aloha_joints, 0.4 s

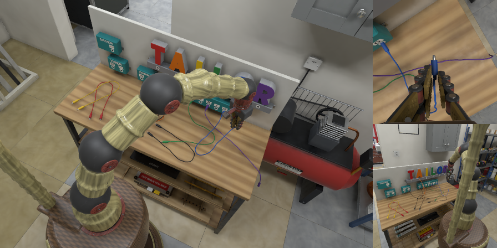R joints 31 19 27 76 0 48 -1, 622 -349 179, 14 -9 -99, -49 -87 1, 11. Torso joints 216. Base. Camera -144 -344 1164, 55 17 -82, 41 -91 9
[0.534, 0.338, 0.472, 1.325, -0.001, 0.835, -0.020, 0.08, 0.216, 0.000, 0.000, 0.000]

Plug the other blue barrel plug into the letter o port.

[0.458, 0.434, 0.410, 1.197, 0.093, 0.932, -0.465, 0.00, 0.215, 0.000, 0.000, 0.000]
